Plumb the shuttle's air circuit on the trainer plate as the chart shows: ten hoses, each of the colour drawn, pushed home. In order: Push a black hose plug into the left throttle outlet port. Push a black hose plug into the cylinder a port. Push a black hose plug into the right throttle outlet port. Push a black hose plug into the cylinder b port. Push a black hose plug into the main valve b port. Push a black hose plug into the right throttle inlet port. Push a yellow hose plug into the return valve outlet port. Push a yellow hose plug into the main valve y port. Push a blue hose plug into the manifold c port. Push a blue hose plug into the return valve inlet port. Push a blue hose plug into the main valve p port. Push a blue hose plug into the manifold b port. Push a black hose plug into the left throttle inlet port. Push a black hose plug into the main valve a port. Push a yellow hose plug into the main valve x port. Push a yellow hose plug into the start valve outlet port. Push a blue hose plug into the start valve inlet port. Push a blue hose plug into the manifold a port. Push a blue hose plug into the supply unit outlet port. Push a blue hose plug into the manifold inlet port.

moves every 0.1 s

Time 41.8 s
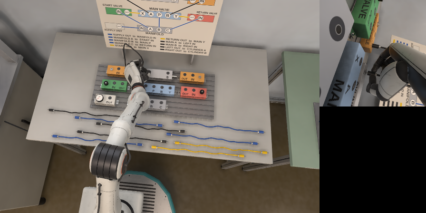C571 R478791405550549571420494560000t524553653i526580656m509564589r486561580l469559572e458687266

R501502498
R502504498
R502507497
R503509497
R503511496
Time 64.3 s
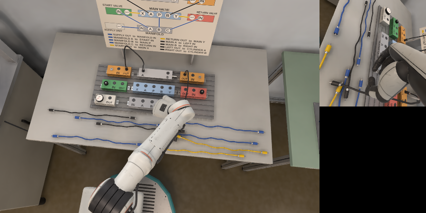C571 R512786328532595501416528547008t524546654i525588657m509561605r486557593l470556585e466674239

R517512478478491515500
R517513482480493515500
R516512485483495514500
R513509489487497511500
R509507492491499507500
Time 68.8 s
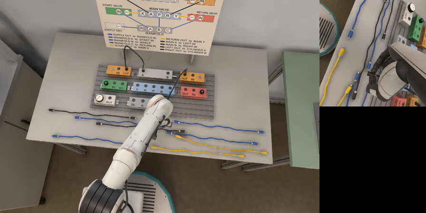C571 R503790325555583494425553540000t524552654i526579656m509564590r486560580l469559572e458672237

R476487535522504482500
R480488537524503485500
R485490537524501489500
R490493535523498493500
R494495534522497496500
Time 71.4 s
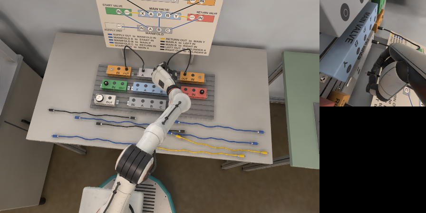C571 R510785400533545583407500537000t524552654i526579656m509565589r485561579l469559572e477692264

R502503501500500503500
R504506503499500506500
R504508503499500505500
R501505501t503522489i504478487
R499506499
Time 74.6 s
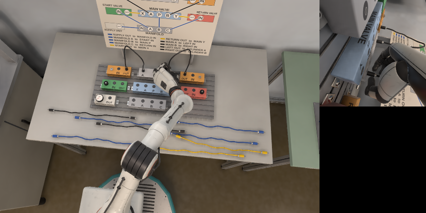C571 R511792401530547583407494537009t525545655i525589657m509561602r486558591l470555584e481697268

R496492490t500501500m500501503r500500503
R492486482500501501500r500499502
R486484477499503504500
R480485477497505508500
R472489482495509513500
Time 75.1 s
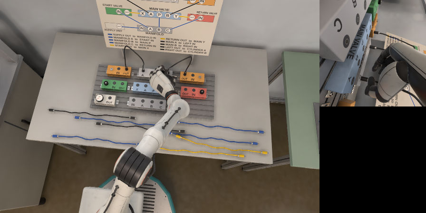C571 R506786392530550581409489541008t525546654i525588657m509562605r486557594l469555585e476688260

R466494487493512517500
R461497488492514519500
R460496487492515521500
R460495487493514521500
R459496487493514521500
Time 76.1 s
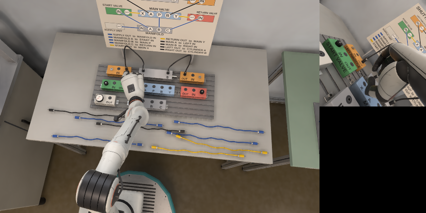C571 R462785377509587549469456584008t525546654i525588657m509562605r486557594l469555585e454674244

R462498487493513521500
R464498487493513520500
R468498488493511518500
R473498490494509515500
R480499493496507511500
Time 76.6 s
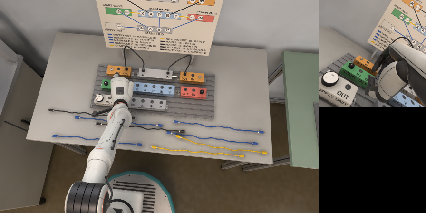C571 R443784370487592538505463593008t525546654i525588657m509562605r486557594l469555585e448672237

R489499496498503506500
R497500498
hold
hold
B500499500
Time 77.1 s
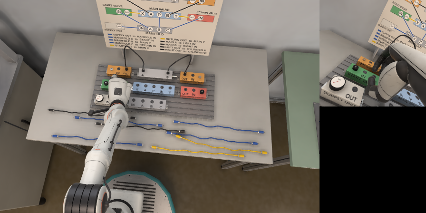C571 R440784370483592537510465593008t525546654i525588657m509562605r486557594l469555585e448671237

B499492500
B499480500
B498466500
B497454500
B496446500
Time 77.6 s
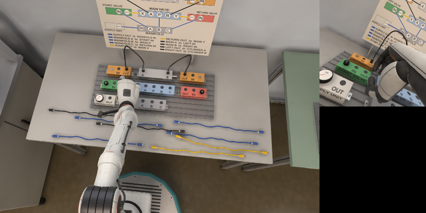C571 R453785367484592537509465593008t525546654i525588657m509562605r486557594l469555585e461671234

B496442500
B497442500
B497444501
B497451501
B497461500
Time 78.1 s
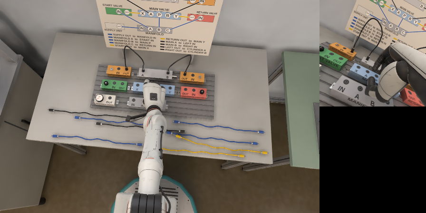C571 R483785362483592537509465593008t525546654i525588657m509562605r486557594l469555585e491671230

B498475500
B499489500
hold
hold
R500499499
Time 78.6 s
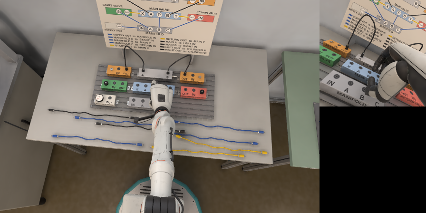C571 R489785361483592537509465593008t525546654i525588657m509562605r486557594l469555585e497671228

hold
hold
hold
R491501494499500502500
R481503488497500505500
R471505483495499507500
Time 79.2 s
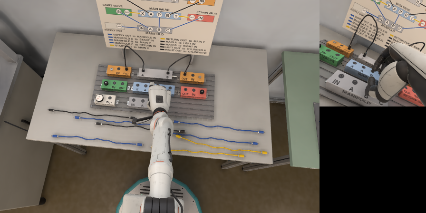C571 R486785359481592535510466594008t525546654i525588657m509562605r486557594l469555585e497671227

R464507479494499509500
R457509475492499510500
R452510473491499511500
R451510473491499510500
R451510473491499510500
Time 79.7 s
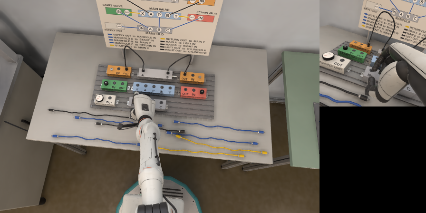C571 R461790346464591522514482597008t525546654i525588657m509562605r486557594l469555585e494670223

R449511472490498509500
R451511472490498508500
R456510475491499507500
R460509477492499506500
R469507483494498504500
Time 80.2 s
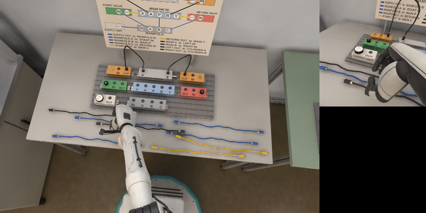C571 R435795331451587506514501599008t525546654i525588657m509562605r486557594l469555585e490670223

R477506487496498503500
R488504492
hold
R501500499500500501500
hold
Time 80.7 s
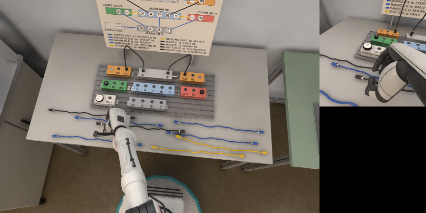C571 R428797328449586503513505599008t525546654i525588657m509562605r486557594l469555585e488671224

hold
R498500500
R494501500501499501500
R491503500502499502500
R491503500502499501500
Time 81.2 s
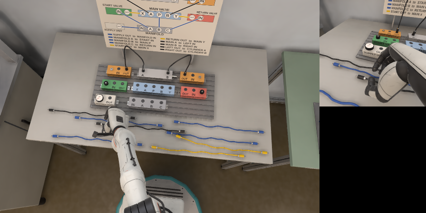C571 R426798328447585503512504599008t525546654i525588657m509562605r486557594l469555585e487671226

R489503501503499500500
R487504501504499500500
R488505500504499500500
R490503500504499500500
R492503500503500499500
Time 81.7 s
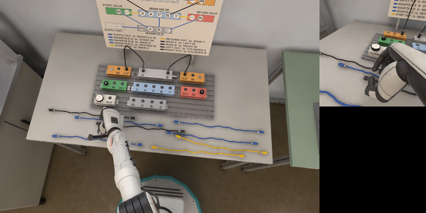C571 R419800329448585507509497600008t525546654i525588657m509562605r486557594l469555585e484672229

R493503499502500499500
R495506499502500499500
R498510499
R500513499
R500511498
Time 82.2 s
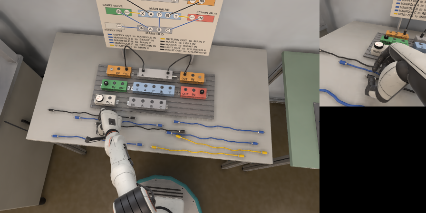C571 R416805329449586509509495599008t525546654i525588657m509562605r486557594l469555585e481674233

R500507494
R500503491
R500500489
R500499489
R500500489
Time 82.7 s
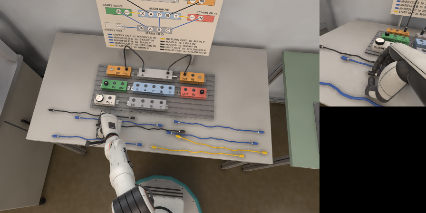C571 R416807325449586510510494599008t525546654i525588657m509562605r486557594l469555585e480674232

R500500490
R500500494498500501500
R500501498496500501500
R501502500495500501500
R501502500494500501500
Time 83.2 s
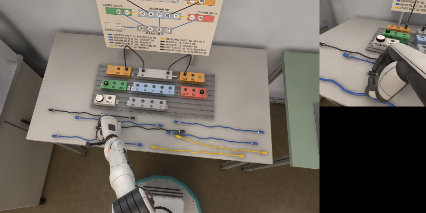C571 R416808322448585506510499600008t525546654i525588656m509562605r486557594l469555585e480674231

R501502500495500500500
R502502499497500499500
R502502499498500500500
Ri499500501
R501502498499500500500r500501500
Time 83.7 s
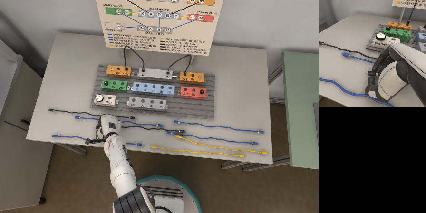C571 R416808322448586501510504599007t525546655i525587656m509562605r486557594l469555585e481674232

Rt500502500i500499501
R501503498t499505500i500496501
hold
Rt500504500i500496501
Rt500503500i500496501
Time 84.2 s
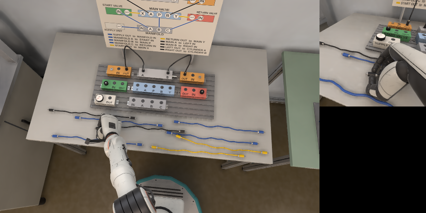C571 R416808322448586501510504599001t524551655i526583656m509562605r486557594l469555585e481674232

Rt500499500i500499501
Rt501507496i501493496m500500498r500500498l501501498
Rt502516492i503484492m500499495r500500496l501501496
Rt503523488i504479488r500500496
Rm500500495r500500496l501501496
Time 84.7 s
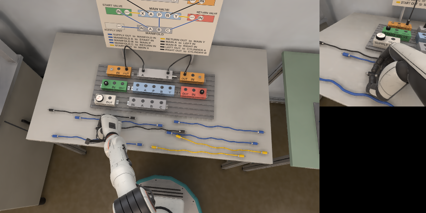C571 R416809322449586501510505599000t525552654i526580655m509561601r486557590l470556581e481674232

Rm500500495r500500496l501501496
Ri503480489r500501496
Rm500500496r500501496l500501497
Rm500500496r500501496l500501497
R501501499
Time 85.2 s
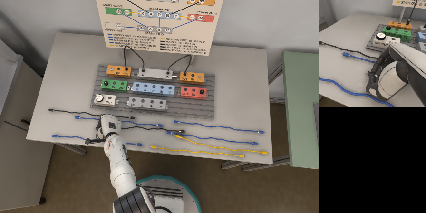C571 R416809322448586501510505599000t525553654i526580655m509562594r486558584l470558576e481674232

R500498498m500501496r500501496l500501497
R500489498
R501479501501499500500t503520489i504482489m500501497r499501497l500501498
R505472507502498497500t502516492i503485492m500502498r499502498l500501498
R509469513502497494500t502518490i503483490
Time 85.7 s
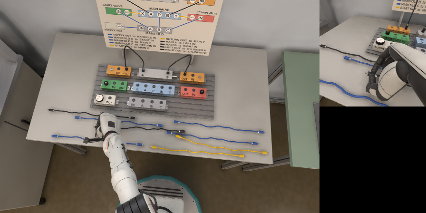C571 R416801323450587501509503600000t525553654i526580655m509563589r486560580l469559572e484672227

R514466521502496489500t502521489i504481489r500502499
R519466526503496485500t502520489i500482489
R524467529505496481500t504517491i495486492
R529467532508495478500t505519490i501483489
R531470532509494476500t505521488i502480487
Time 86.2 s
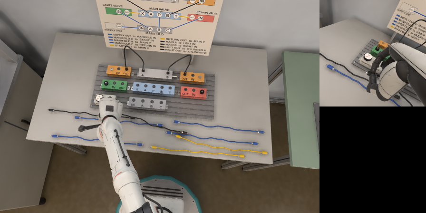C571 R429784338477597506500494600000t523553654i529580656m509564589r486561579l469560571e487670222

R532475530509495475500l500500501
R533481528509495475500
R534485526509495474500
R535490525509496473500
R535494524509496474500
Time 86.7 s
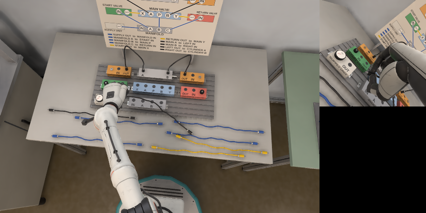C571 R450775354522595520485483597000t523553654i527580656m509564589r486561579l468560572e486671226

R537498523508495474500
R539502521507495473500
R541507520507494474500
R544511520506493474500
R546515519504493474500t506521489
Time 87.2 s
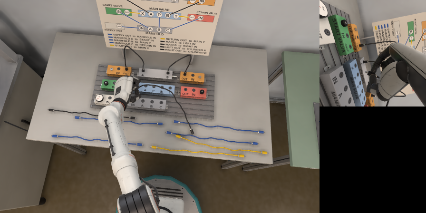C571 R474775367560572534467483593000t523553654i527580656m509564589r486561579l468560572e483674234

R548518519504492475500
R547519516503492478500
R543519513501492481500
R535516510500493486500
R526514506499495490500
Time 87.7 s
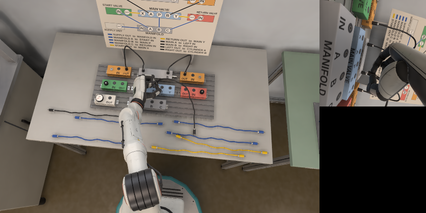C571 R498782377577545546450497587000t523553654i527580656m509564589r486561579l468560572e485679246

R516509502499497494500
R507504500
Rt505517492i502484490l501500499
Rt505513494i501488492m500501498r499501498
Rt505508496i501492495
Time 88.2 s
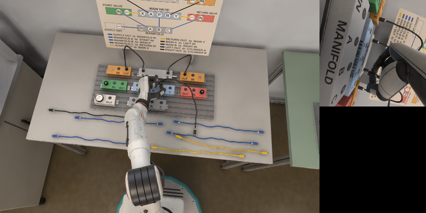C571 R502784378578541547448500585000t524553654i526580656m509565588r486561578l468560571e486680248

Rt504510495i502490494m500500499r500501500
Rt503509496i502491495m500499501
R502499498t502509496r500500501l501500501
hold
R501498499
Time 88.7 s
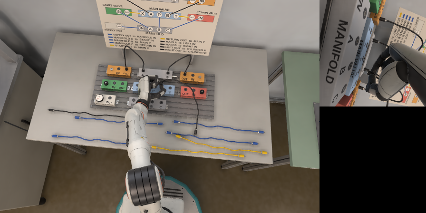C571 R502785377578541547448500586000t526552654i526580656m509564588r486562579l469560572e486680248

hold
hold
hold
hold
hold
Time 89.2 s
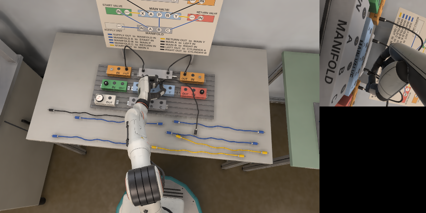C571 R502784378578541547448500586000t526552654i526580656m509564588r486562579l469560572e486680248

R504503499503500498500
R507506500504501497500
R506508500504500497500t502510495i502490494m500500501
R504506500503500498500t502513494i502488493
R502506499t501510495i501490494
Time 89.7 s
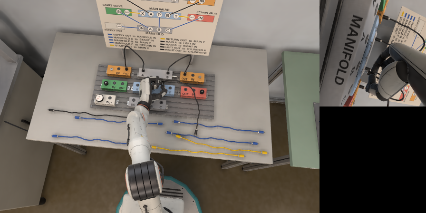C571 R504787378580536549449497586000t526553654i526580656m509564589r486562579l469560572e486683252

R501505499i502490494
R501505499
R501505499t502509496i502491495
R499503499
R498502498t501510496i501490494
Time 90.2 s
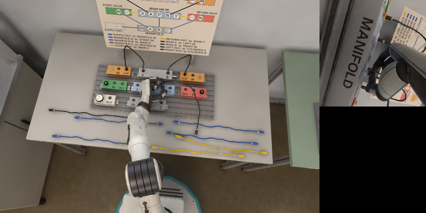C571 R504790378580535549449497586000t525552654i526580656m509564589r486562579l469560572e485684254

R497503498t502512494i502488492
R497504498t503515493i503485491
R499505498t504517492i504483490
R500507498t504519490i504481488
R500509497t505521489i504479486
